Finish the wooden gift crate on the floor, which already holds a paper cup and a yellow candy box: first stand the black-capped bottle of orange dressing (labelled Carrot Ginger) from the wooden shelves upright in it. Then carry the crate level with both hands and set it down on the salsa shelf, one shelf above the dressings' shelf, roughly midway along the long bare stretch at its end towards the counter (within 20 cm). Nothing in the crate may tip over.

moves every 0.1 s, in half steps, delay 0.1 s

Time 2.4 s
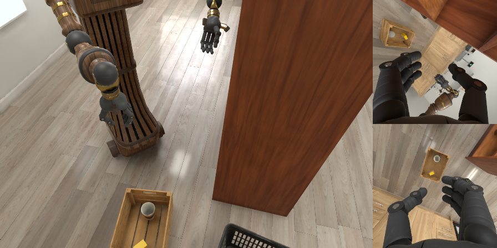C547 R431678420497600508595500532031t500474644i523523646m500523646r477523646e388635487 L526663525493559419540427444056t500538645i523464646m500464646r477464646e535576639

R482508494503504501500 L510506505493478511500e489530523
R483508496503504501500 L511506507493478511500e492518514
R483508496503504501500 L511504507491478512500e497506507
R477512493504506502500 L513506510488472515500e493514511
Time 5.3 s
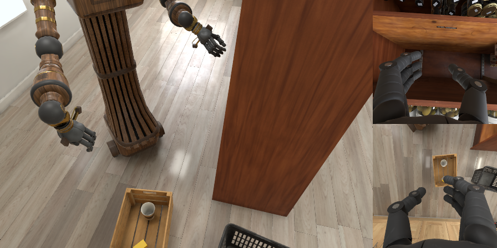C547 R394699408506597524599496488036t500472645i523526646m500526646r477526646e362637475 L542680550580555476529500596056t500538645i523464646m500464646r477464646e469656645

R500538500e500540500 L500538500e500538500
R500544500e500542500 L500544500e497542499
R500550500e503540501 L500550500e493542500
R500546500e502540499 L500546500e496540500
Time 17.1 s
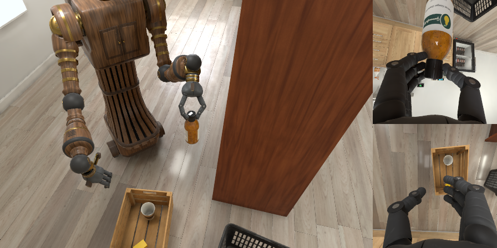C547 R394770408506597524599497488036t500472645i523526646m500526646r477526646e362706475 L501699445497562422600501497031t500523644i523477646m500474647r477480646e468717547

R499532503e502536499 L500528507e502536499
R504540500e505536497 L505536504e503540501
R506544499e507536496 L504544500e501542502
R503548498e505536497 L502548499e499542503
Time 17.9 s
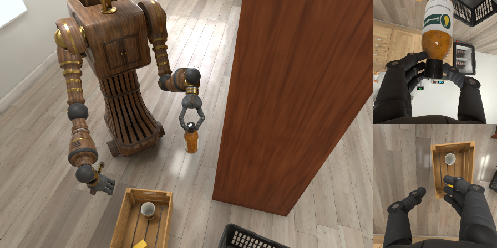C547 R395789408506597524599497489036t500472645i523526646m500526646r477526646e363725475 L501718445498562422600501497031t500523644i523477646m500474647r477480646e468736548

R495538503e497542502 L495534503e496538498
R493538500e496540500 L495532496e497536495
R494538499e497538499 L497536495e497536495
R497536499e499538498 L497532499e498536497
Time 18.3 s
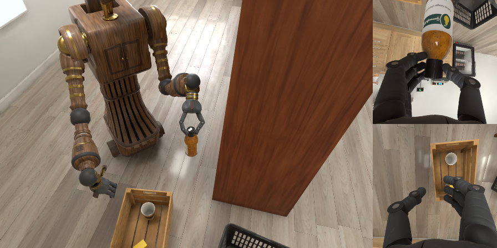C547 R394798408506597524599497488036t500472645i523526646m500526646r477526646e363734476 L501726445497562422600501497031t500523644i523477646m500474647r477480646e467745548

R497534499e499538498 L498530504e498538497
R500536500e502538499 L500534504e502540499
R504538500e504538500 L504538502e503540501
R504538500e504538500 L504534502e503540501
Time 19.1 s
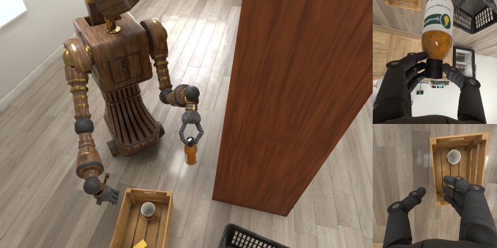C547 R394815408506597524599496488036t500472645i523526646m500526646r477526646e363751475 L501744445497562422600501497031t500523644i523477646m500474647r477480646e467763548

R498536501e500540500 L498534501e499538498
R498536501e500540500 L498534501e499538498
R500536500e500540500 L499534503e501538497
R499538503e498542501 L499536503e500540500
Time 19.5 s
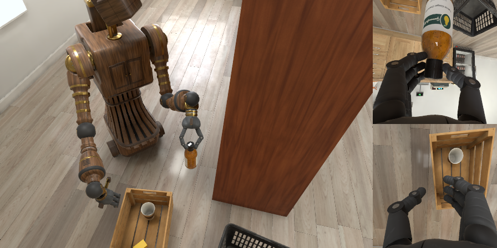C547 R394824408506597524599497488036t500472645i523526646m500526646r477526646e363760475 L501753445497562422600501497031t500523644i523477646m500474647r477480646e467772548

R499538503e498542501 L499534503e499538498
R498536501e500540500 L499532503e499538498
R500538500e502538499 L499534503e499538498
R498536501e500540500 L498534501e499538498
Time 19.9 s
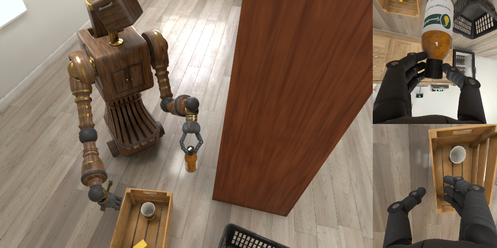C547 R394833408506597524599496488036t500472645i523526646m500526646r477526646e363769475 L501762445497562422600501497031t500523644i523477646m500474647r477480646e467780548

R498536501e498540501 L498534501e499538498
R498536501e498540501 L498532501t500479492m500516494r500510497e499538498
R498536501e498542501 L498532504e499538498
R496538505e497544502 L496534505e497542499
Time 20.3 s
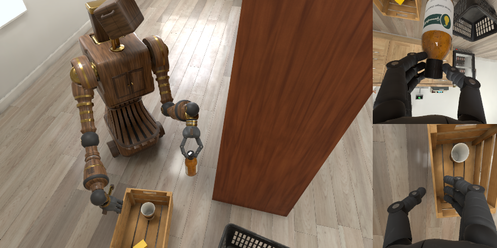C547 R394842408506597524599497488036t500472645i523526646m500526646r477526646e362778476 L501771445497562422600501497031t500523644i523477646m500475646r477480646e467789547

R501536502e501542502 L500534504e500540500
R504538500e505538497 L504536502e503540501
R505540497e507534496 L504536502e504540500
R503540498e505536497 L503538501e503540501
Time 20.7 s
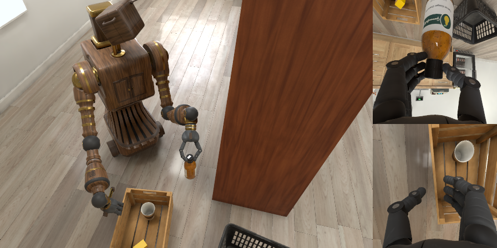C547 R393851409506597524599497488036t500472645i523526646m500526646r477526646e362787476 L500779445497562422600501497031t500523644i523477646m500475646r477480646e467798548

R502536499e502538499 L501534502e502538499
R501536502e500540500 L499532503e502538499
R499534503e499542503 L499530506e500540500
R497530502e497544502 L498528504e500538496
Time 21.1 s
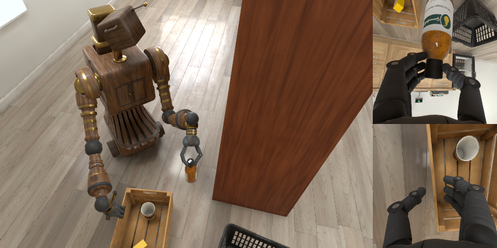C547 R395859408506597524599496489036t500472645i523526646m500526646r477526646e363793475 L501787445498562422600501498031t500523644i523477646m500475646r477480646e468805548

R494528499e496542500 L496524498e499532491
R494520499e496530500 L495516496e496522490
R496510500e497516499 L496508498e495514496
R496506500e498506501 L498502501e497506499
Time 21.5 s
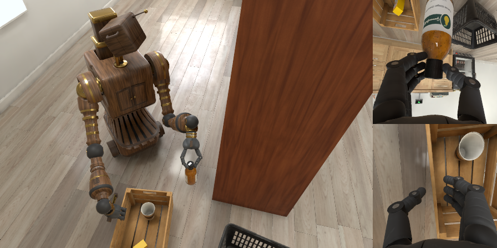C547 R394865408506597524599497488036t500472645i523526646m500526646r477526646e362803476 L501794445497562422600501497031t500523644i523477646m500475646r477480646e467813547

R498502501
R503500501 L502500503
R506500501 L502498503
hold
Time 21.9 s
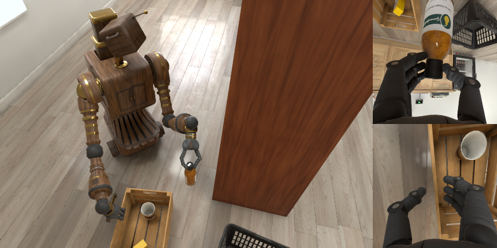C547 R393866409506597524599496488036t500472645i523526646m500526646r477526646e362803476 L500794445497562422600501497031t500523644i523477646m500475646r477480646e467813547

R502498499
R502498499
R502506499
R497522499
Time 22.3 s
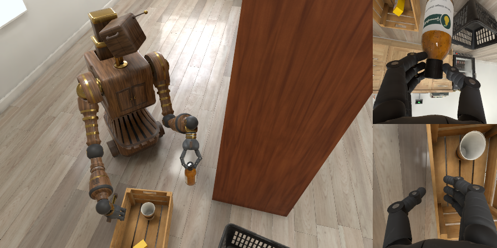C547 R394866408506597524599496488036t500472645i523526646m500526646r477526646e363802475 L501794445497562422600501497031t500523644i523477646m500475646r477480646e468813547

R497534499 L499496503
R499542498
R501544497
R502542499
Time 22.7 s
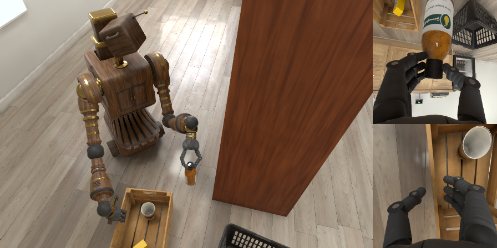C547 R394873408506597524599497488036t500472645i523526646m500526646r477526646e364801474 L501794445497562422600501497031t500523644i523477646m500475646r477480646e468813547

R500536500
R500530500
R500522500
hold
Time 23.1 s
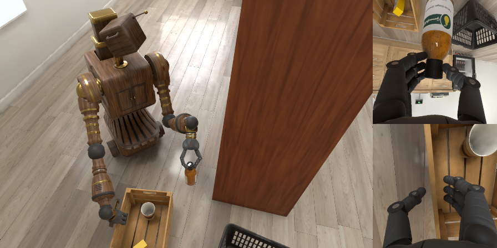C547 R394881408506597524599496488036t500472645i523526646m500526646r477526646e367796471 L501794445497562422600501497031t500523644i523477646m500475646r477480646e468813547

hold
hold
R500500500
hold
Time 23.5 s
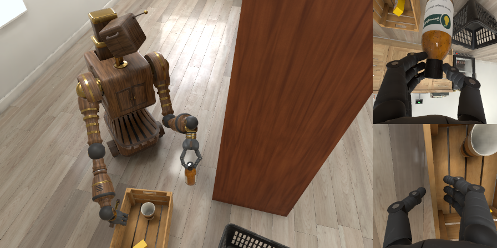C547 R394883408506597524599496488036t500472645i523526646m500526646r477526646e368795471 L501794445497562422600501497031t500523644i523477646m500475646r477480646e468813547

hold
Rt500505500i500496500m500496500r500496500
hold
Rt500505500i500496500m500496500r500496500
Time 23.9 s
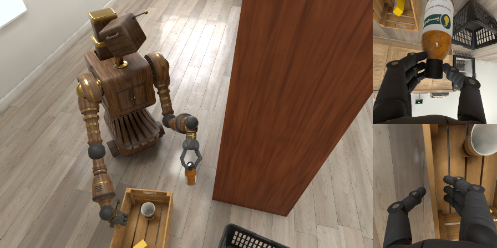C547 R394883408506597524599496488033t500473645i523524646m500524646r477524646e368794470 L501794445497562422600501497031t500523644i523477646m500475646r477480646e468813547

Rt500505500i500496500m500496500r500496500 L501496502
Rt500505500i500496500m500496500r500496500
R500498500t500505500i500496500m500496500r500496500
Rt500505500i500496500m500496500r500496500
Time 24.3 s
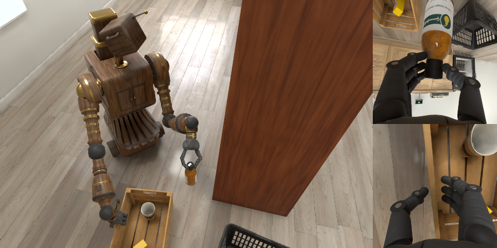C547 R394883408506597524599496488025t500478645i523520646m500520646r477520646e368795471 L501795445497562422600501497031t500523644i523477646m500475646r477480646e468813547

Rt500505500i500496500m500496500r500496500
Rt500505500i500496500m500496500r500496500
Rt500505500i500496500m500496500r500496500
Rt500505500i500496500m500496500r500496500 L498496501
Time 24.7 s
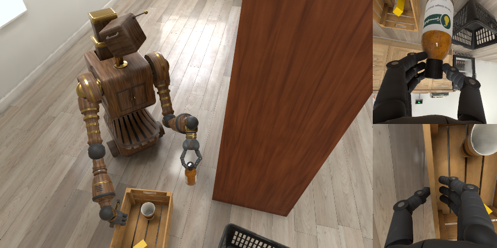C547 R394883408506597524599496488014t500484645i523515646m500515646r477515646e368794470 L501794445497562422600501497031t500523644i523477646m500475646r477480646e468813547

Rt500500499i500496500m500496500r500496500
Rt500499500i500496500m500496500r500496500
R500498500i500496500m500496500r500496500
Ri500496500m500496500r500496500
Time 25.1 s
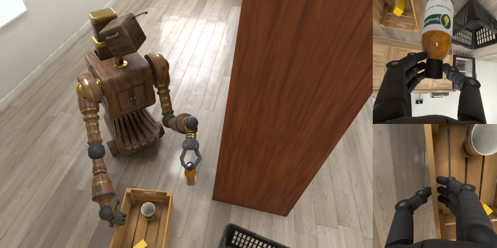C547 R394883408506597524599496488009t500485645i523511646m500511646r477511646e368794471 L500795445497562422600501497031t500523644i523477646m500475646r477480646e468813547

R500498500i500495500m500495500r500495500 L499494503
Rt500503499i500499499m500499499r500499499
Rt500512496i500495498m500495498r500495498
Rt500520491i500492496m500492496r500492496 L498496501
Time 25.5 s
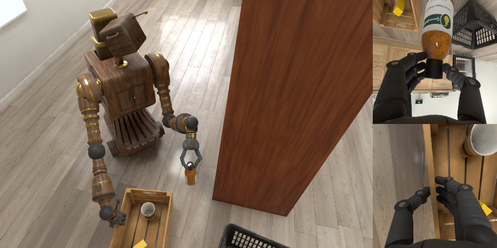C547 R394883408506597524599496488007t500484645i523509647m500509647r477509647e368794470 L501794445497562422600501497031t500523644i523477646m500475646r477480646e468813547

Rt500523488i500489495m500489495r500489495
R498494501i500488495m500488495r500488495
R497488507500504500500t500521489
R492486517500508500500 Lm500517494r500509498
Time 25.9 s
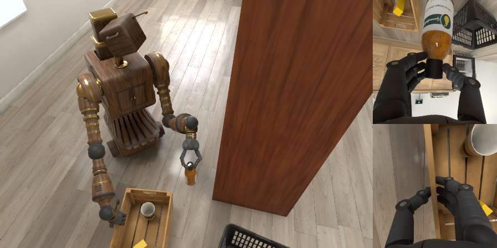C547 R394883408506597524599496488004t500488644i523509646m500509646r477509646e366798472 L501795445497562422600501497031t500523644i523477646m500475646r477480646e468813547

R483486534501510502500
R475486548503516501500
R470488558503520501500
R467488565503522501500i500487494m500487494r500486494
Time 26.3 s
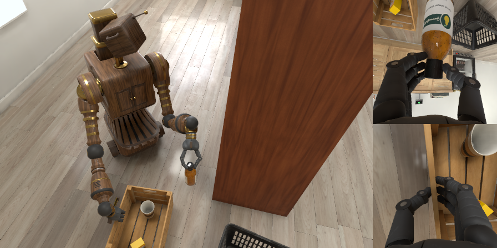C547 R391882415508597524598497480004t500488644i523509647m500509647r477510647e359809481 L501795445497562422600501497031t500523644i523477646m500475646r477480646e468813547

R466488570506522501500
R470488573506524501500
R473488575506524501500
R481488575506524501500
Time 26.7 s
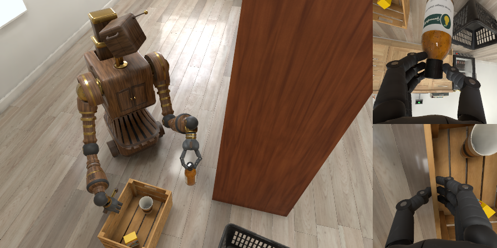C547 R384882430512596525593498463003t500489644i523509647m500510647r477510647e345820495 L501795445497562422600501497031t500523644i523477646m500475646r477480646e468813547

R489490577507524500500 L501494502
R501490577507522500500t500519490m500486493r500485493
R510480574507522500500
R526480569509522499500
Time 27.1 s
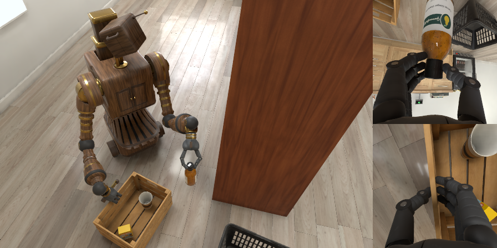C547 R382882447515595526585501447004t500488644i523509647m500509647r477510647e335826508 L501795445497562422600501497031t500523644i523477646m500475646r477480646e468813547

R540490565509522499500
R555494555508522498500
R567494544509522495500i500489495m500489495r500488495
R575492534507522496500
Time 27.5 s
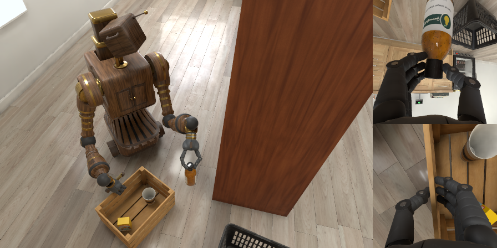C547 R391881462521594528573504432004t500486645i523507646m500507646r477508646e337830520 L501795445497562422600501497031t500523644i523477646m500475646r477480646e468813547

R579494522507524496500
R580496512507524496500 L498496501
R575496503505522497500 L498494501
R573494497504520495500t500524488i500493497m500492497r500491496
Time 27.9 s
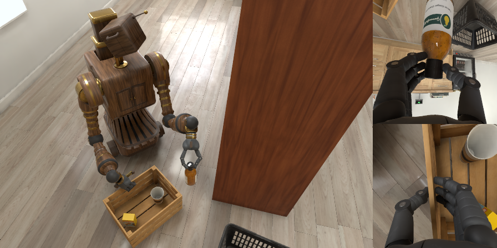C547 R407881467527592529561507421004t500485645i523506645m500506645r477507646e349832524 L501795445497562422600501497031t500523644i523477646m500475646r477480647e468813547

R561492493502518496500
R550494493501514497500
R540494492501510497500
R530494491501506497500
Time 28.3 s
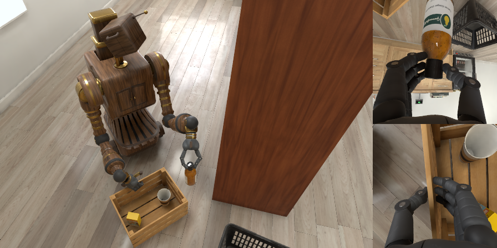C547 R418881467532591528552509415004t500484645i523505645m500506645r477506646e357832525 L501794445497562422600501497031t500523644i523477646m500475646r477480647e468813547

hold
R510494494498502497500
hold
hold
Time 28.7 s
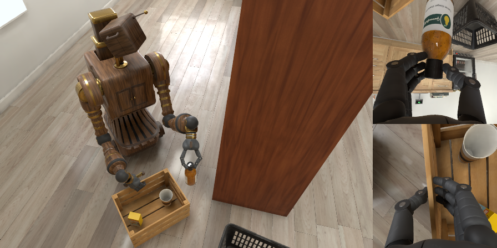C547 R420881467533590528550508414004t500485645i523505645m500506645r477507646e358832525 L501795445497562422600501497031t500523644i523477646m500475646r477480647e468813547

hold
R514494489501502497500
R525494483501506497500
R536494475500508496500t500525487i500495498m500494498
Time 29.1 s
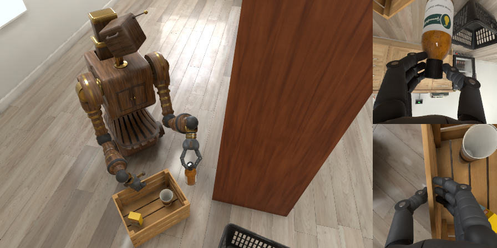C547 R422881466533590528548509413004t500484646i523504645m500505645r477506645e359832524 L501794445497562422600501497031t500523644i523477646m500475646r477480647e468813547

R548496471501510494500
R558496464501512494500i500494496m500493496r500492496
R563496461501516494500
R566494462501518494500i500494497
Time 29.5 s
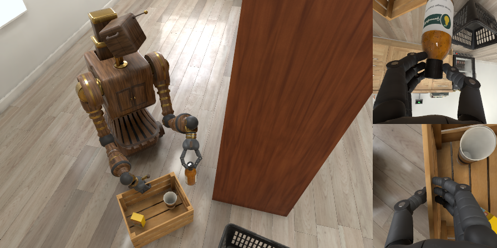C547 R433881461539588527541510409004t500483646i523504645m500505645r477505645e367829519 L501795445497562422600501497031t500523644i523477646m500475646r477480647e468813547

R566494466501518494500m500492496
R567492471501520494500i500492496r500491496
R568492470501520494500
R569492471501520494500
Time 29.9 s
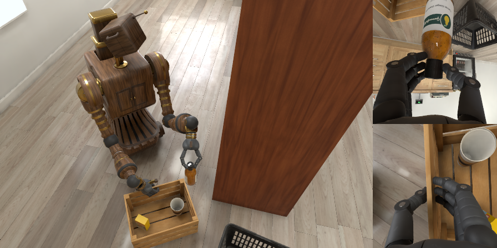C547 R447881456544586524528512405004t500484646i523504644m500505645r477505645e375826514 L501794445497562422600501497031t500523644i523477646m500475646r477480647e468813547

R571492470500520493500
R569492474500520493500
R569490474500520493500
R565492479500516493500
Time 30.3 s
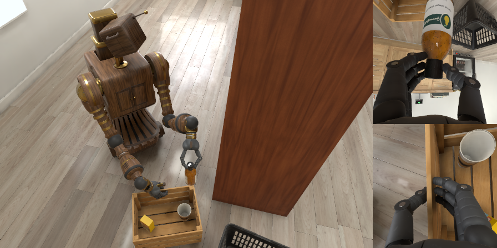C547 R461882451550584518515513402004t500484646i523504644m500505645r477506645e383821510 L501795445497562422600501497031t500523644i523477646m500475646r477480647e468813547

R559492482500514493500
R549492484501512494500
R540492485500510496500
R529496489500508496500
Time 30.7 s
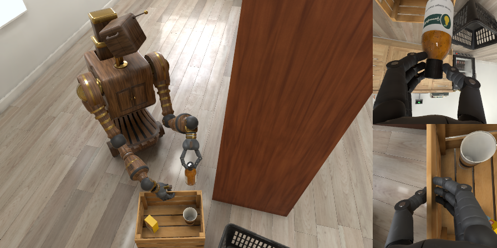C547 R471882448554583515507514401004t500484645i523505645m500505645r477506645e389817507 L501795445497562422600501497031t500523644i523477646m500475646r477480647e468813547

R516498492
R510500494 L498496501
hold
hold
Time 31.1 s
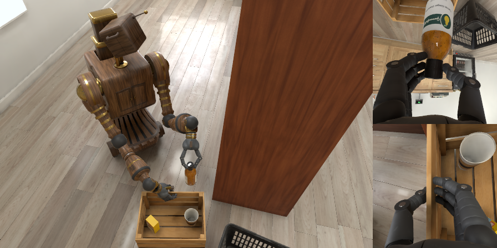C547 R473882448555582514505514401003t500484645i523505644m500505645r477505644e390816506 L501794445497562422600501497031t500523644i523477646m500475646r477480647e468813547

hold
R497494499500500500500
hold
R497494499
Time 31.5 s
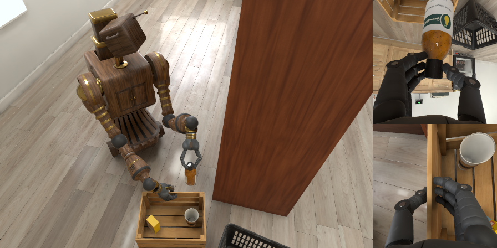C547 R473882448555582514505514401004t500484645i523505645m500505645r477506645e390816506 L501795445497562422600501497031t500523644i523477646m500475646r477480647e468813547

hold
R498492501
hold
R499492498
hold
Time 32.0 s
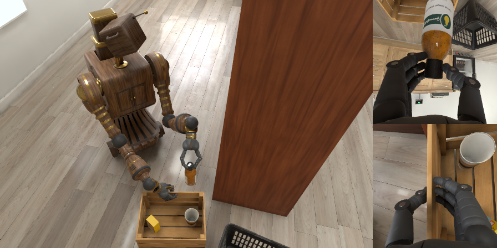C547 R473882448555582514505514401004t500484645i523505645m500506645r477506645e390816507 L501795445497562422600501497031t500523644i523477646m500475646r477480647e468813547

Rt500523488
R501498497t500512495i500496498m500496498r500496498
Rt500499500i500501500m500501500r500501500
Rt500498500i500502500m500502500r500502500 Lt500480493i500510497r500510497
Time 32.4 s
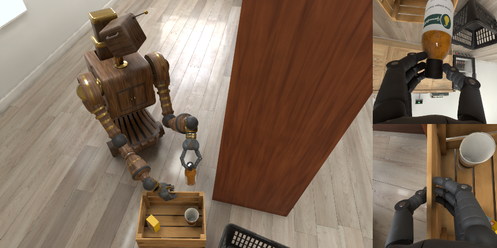C547 R473882448555582514505514401004t500484646i523505645m500505645r477506645e390816507 L501795445497562422600501497031t500523644i523477646m500475646r477480647e468813547

Rt500498499i500503500m500503500r500503500
Rt500498499i500504500m500504500r500504500
Rt500493499i500512501m500512501r500511501
Rt500491499i500513501m500513501r500513501
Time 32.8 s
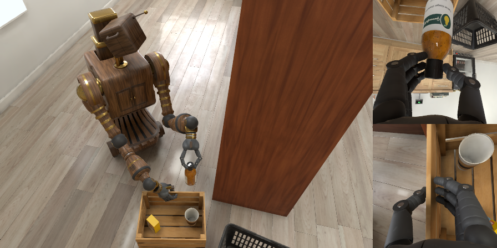C547 R473882448555582514505514401011t500480645i523508645m500509645r477509645e390816506 L501795445497562422600501497031t500524645i523477646m500475646r477480646e468813547

Rt500493499i500512501m500511501r500511501
Rt500499500i500507501m500507501r500507501
Ri500504501
hold
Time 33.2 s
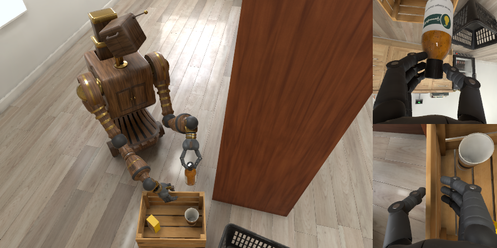C547 R473882448555582514505514401030t500474645i523521646m500521646r477521646e390816506 L501795445497562422600501497031t500524645i523477646m500475646r477480646e468813547

hold
L499494498
L495492491499502498500
R499490498 L489492486499504498500
R495476496499500498500 L487492482500504500500
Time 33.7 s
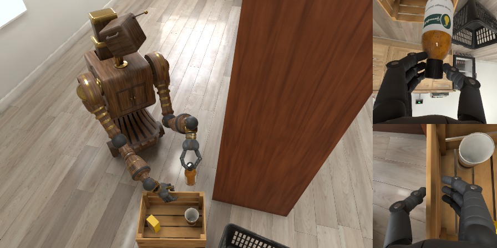C547 R473882448555582514505514401029t500475645i523522647m500522647r477522646e390816507 L500794444497562422600500496031t500524645i523477646m500475646r477480646e467812546

R492462495 L484490477500504500500
R489452497 L480488472500506500500
R488446496500502500500 L480488468500506500500
R484448493502504499500 L478488464500506500500
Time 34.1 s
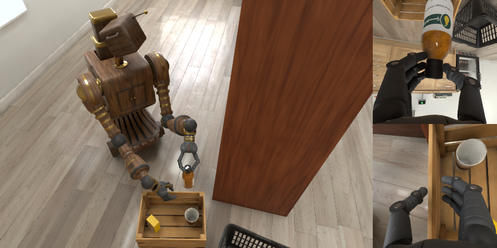C547 R471873447556582513505513401029t500475645i523522647m500522647r477522646e388818509 L496793438494562422600500492031t500524645i523477646m500475646r477481646e465808541

R471450483513514494500 L475486459500508500500
R452454468529528487500 L472486454500510500500
R437454459541536482500 L470486451497510499500
R426452456546542479500 L467484450497510499500
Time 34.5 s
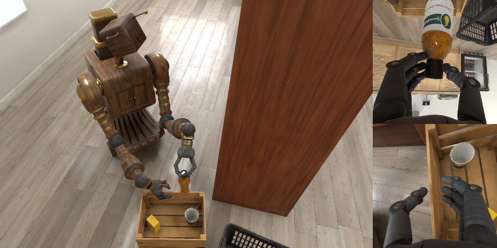C547 R463863442563576516491528404029t500475645i523522647m500522647r477522646e378820504 L490791428489563423599500486031t500524645i523477646m500475646r477481646e464802535

R422452457548544480500 L468484452500510500500
R422456457550544479500 L469484453500510500500
R419458456550544479500 L474486457500508500500
R418458454550544479500 L477488463498508501500
